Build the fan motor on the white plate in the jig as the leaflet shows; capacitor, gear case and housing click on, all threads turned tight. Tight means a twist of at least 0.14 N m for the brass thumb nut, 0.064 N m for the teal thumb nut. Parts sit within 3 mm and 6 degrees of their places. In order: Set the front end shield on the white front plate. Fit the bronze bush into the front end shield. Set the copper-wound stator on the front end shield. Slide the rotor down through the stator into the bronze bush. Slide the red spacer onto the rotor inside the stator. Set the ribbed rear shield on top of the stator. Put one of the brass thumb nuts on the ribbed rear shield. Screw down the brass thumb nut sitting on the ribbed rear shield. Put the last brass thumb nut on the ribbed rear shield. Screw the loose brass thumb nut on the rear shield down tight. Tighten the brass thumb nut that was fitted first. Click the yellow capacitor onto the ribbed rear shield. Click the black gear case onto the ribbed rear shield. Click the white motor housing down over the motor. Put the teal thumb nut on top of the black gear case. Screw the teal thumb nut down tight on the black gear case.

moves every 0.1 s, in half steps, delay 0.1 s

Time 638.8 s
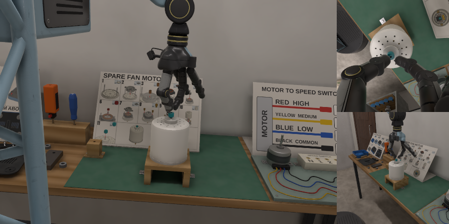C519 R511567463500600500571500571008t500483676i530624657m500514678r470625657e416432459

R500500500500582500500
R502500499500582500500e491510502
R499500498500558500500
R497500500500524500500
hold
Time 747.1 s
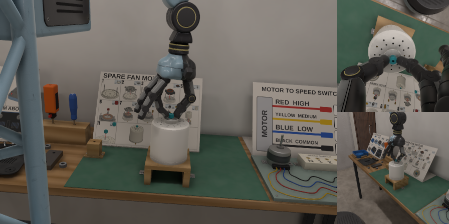C519 R511572462496600499403496474013t500481676i530597675m500517678r470598675e467399444

Ri500498501
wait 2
R500504500t500516494i500501499m500477490r500501499
Rt500520491i500501499m500471486
Rr500499500
R499504498i500499500m500471486
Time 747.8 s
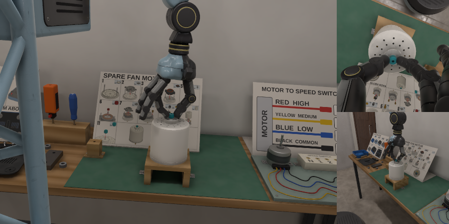C519 R511572462496600499403496474011t500482676i530596675m500517678r470596675e467399444

Ri500499501
hold
hold
R499506498500516500500
R499506498500530500500
R499506498498524501500
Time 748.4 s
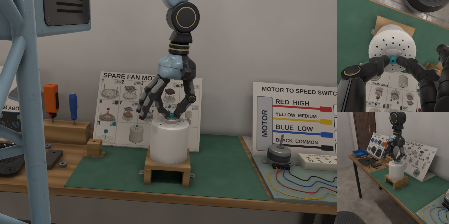C519 R511572462496600500401496485011t500482676i530595676m500517678r470595676e466399444

hold
hold
hold
hold
R499506498500506500500
R499506498500510500500
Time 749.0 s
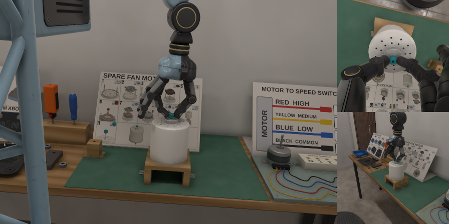C519 R511572462496600500401496490011t500482676i530595676m500517678r470595676e466400445

R500506497500512500500
R500506497498510501500
R500506497498508501500
R500506500
hold
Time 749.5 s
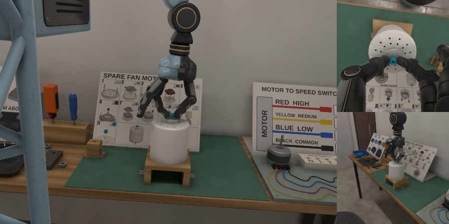C519 R511572462495600500400495498011t500482675i530595676m500517678r470595676e465400445

hold
hold
R500504500500516500500
R500506500500530500500
R500506500500522500500
hold
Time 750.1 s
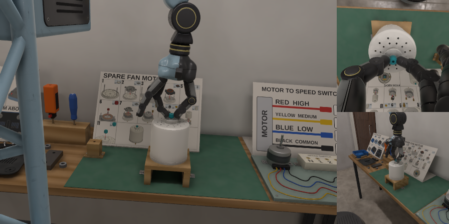C519 R511572462495600501401495510011t500482675i530595676m500517678r470595676e464401446

R499506498500502500500
hold
hold
R500506497499516498500
R500506497499530498500
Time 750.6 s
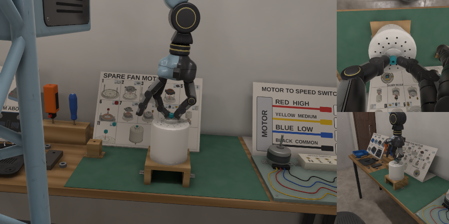C519 R511572462495600501401495513011t500482675i530595676m500517678r470595676e463401446

R500506500500524500500
R501506502500510500500
hold
R500506500
hold
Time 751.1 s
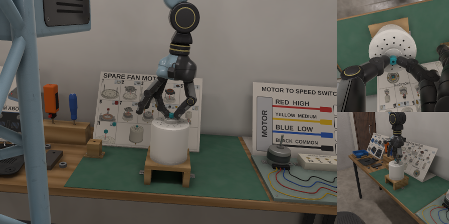C519 R511572462496600502404495527011t500482675i530595676m500517678r470595676e462401447

hold
R500506500500516500500
R500506500500530500500
R500506500499524498500
hold
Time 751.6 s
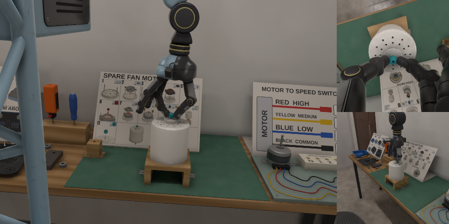C519 R511572462496600502408495539011t500482675i530595676m500517678r470595676e460402447

hold
hold
hold
R501506502500516500500
R503504500500530500500
R502504499500524500500
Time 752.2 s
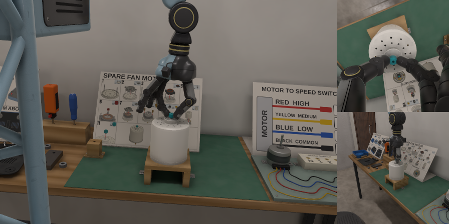C519 R511572462496600502412496547011t500482675i530595676m500517678r470595676e459402448

hold
hold
hold
R501506502
hold
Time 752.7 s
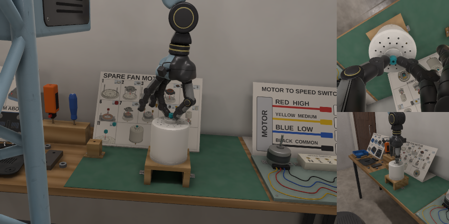C519 R511572462496600503415495553011t500482675i530595676m500517678r470595676e459402448

hold
R503506500500516500500e501504502
R503506500499530498500
R500506500499524498500
hold
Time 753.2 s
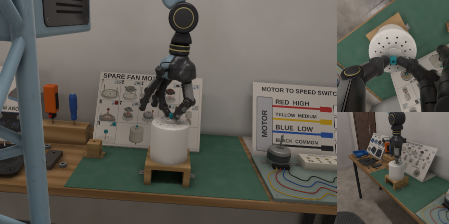C519 R511572462497600503423496564011t500482675i530595676m500517678r470595676e457403448

hold
hold
hold
R500506500500516500500
R502506499500530500500
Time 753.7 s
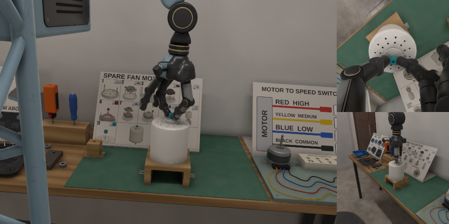C519 R511572462497600503425496566011t500482675i530595676m500517678r470595676e457403448

R502506499500524500500
hold
hold
hold
hold
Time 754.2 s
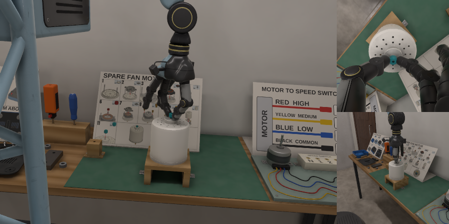C519 R511572462497600504434495575011t500482675i530595676m500517678r470595676e456403449

R500506500500516500500
R500506500500530500500
R500506500499524498500
hold
hold
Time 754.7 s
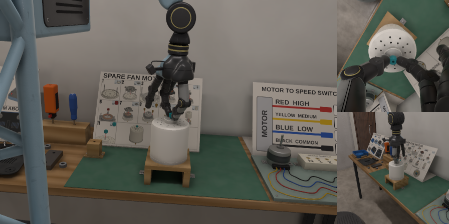C519 R511572462498600504446496584011t500482675i530595676m500517678r470595676e454404450

hold
hold
R500506500500506500500
R502506499500510500500
R502506499498512501500
R501504502498512501500
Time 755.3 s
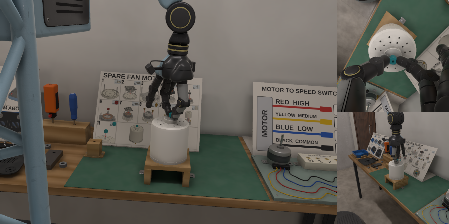C519 R511572462498600504450496586011t500482675i530595676m500517678r470595676e453405450

hold
R502506499
hold
hold
hold
R500504500500506500500
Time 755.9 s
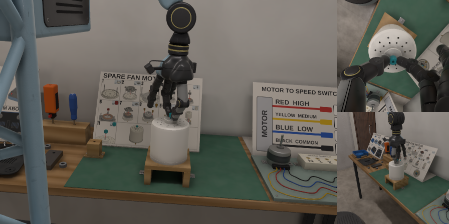C519 R511572462498600504453496588011t500482675i530595676m500517678r470595676e453405450

R500506500500510500500
R500506500499512498500e503502500
R500506500499512498500
hold
hold
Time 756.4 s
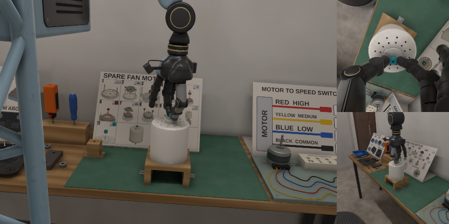C519 R511572462499600504460496592011t500482675i530595676m500517678r470595676e453405450

hold
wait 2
R500506500500506500500
R500506500500510500500
R500506500500512500500
R500504500500512500500
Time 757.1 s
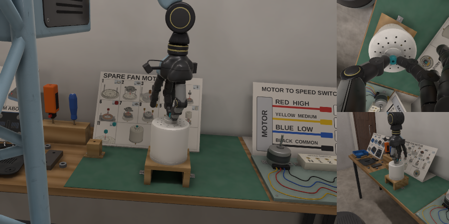C519 R511572462499600504465496594011t500482675i530595676m500517678r470595676e452405450

hold
Rt500518492m500470485
hold
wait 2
R500506500500504500500
R500506500500508500500
